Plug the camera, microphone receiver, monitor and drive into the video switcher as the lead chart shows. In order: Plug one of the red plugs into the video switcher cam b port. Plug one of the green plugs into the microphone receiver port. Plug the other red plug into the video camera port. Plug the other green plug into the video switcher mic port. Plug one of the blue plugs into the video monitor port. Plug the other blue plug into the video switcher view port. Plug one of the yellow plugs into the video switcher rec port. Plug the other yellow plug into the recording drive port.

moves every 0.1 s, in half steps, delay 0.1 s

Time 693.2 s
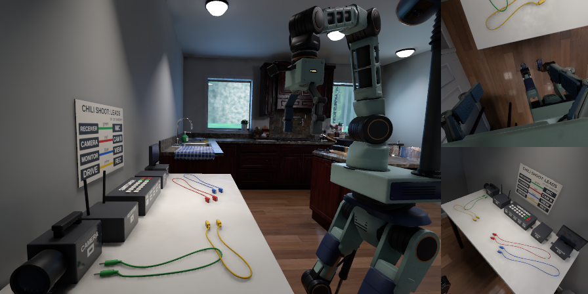C505 R552504399500600500487500599138e621411450

hold
R500506500
R500518500e500518500
R500534500e500536500
R500546500e500544500
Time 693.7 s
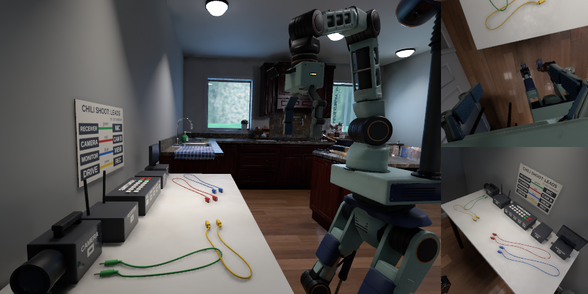C505 R553507400500600500487500599138e620413450

R500550500e497542499
R500548500e498542501
R500542500e500542500
R500540500e500542500
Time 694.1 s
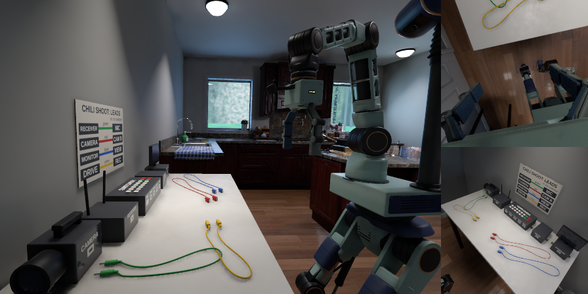C505 R552517399500600500487500599138e620422450

R500536500e502542499
R500524500e504536501
hold
hold
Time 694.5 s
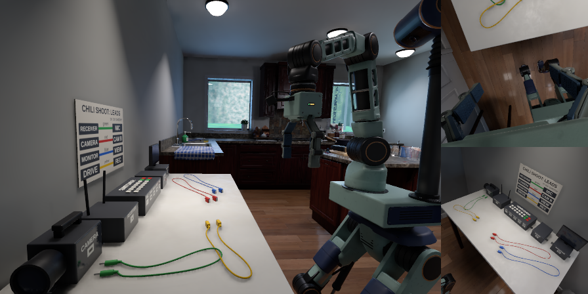C505 R553524399500600500487500599138e621431450

hold
hold
hold
B502499500
B509497500
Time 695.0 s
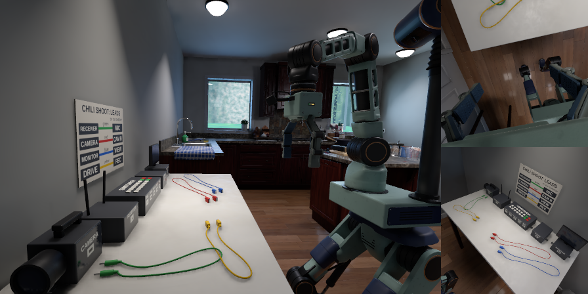C505 R553524399500600500487500599138e621431450

B521493500
B533488500
B543484500
B551482500
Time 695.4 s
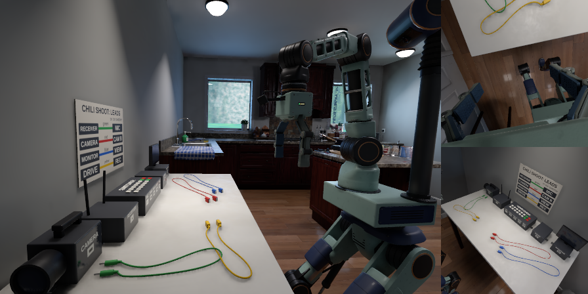C505 R544524401500600500487500599138e612431452

B557480499
B559479499
B559479500
B557480500
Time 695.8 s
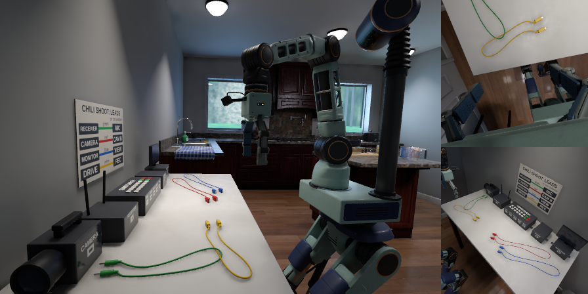C505 R519524407500600500487500599138e588431457

B551482500
B542485500
B532488500
B521492500
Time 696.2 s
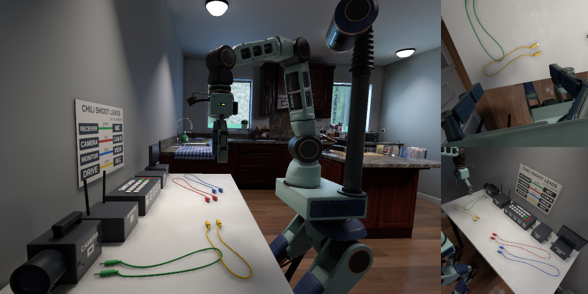C505 R496524412500600500487500599138e564431462

B509497500
hold
hold
hold
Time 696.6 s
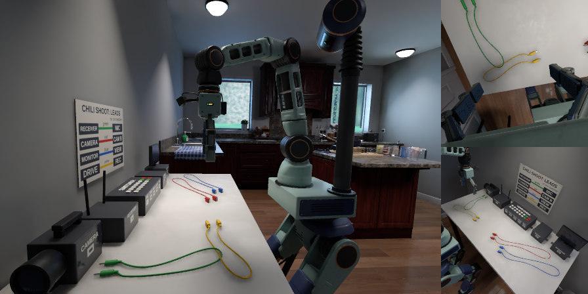C505 R490524413500600500487500599138e558431464

hold
hold
R498510518499488503460
R496522539499474503460
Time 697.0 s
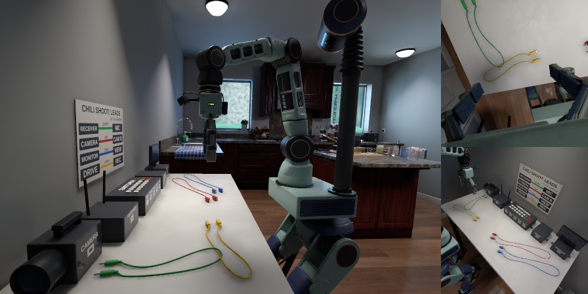C505 R490524413500600500486500599138e559431464

R494532563497458503460
R490540577496448506460
R491546587496442508460
R491546587496440506460
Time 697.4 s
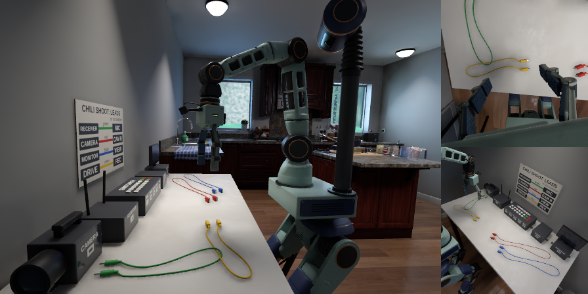C505 R489532428497600496454502589099e564430465

R489546588495440504460
R490546590494440500460
R493546587494442496460
R491546585494442494473
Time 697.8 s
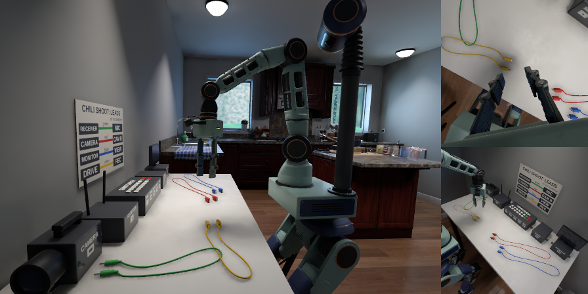C505 R487542447499599490420505560041e565430467

R490544584494444489500
R492544583495444485500
R494544582494444481500
R494542582495446479500
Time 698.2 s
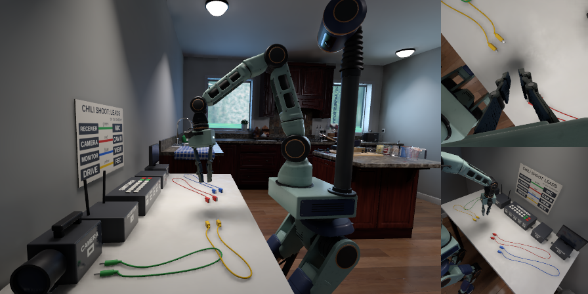C505 R485552465514598487404516521021e551433475

R494542582496448476500e415546560
R494544582496446474500
R493542578496450474500
R495538573497452473500
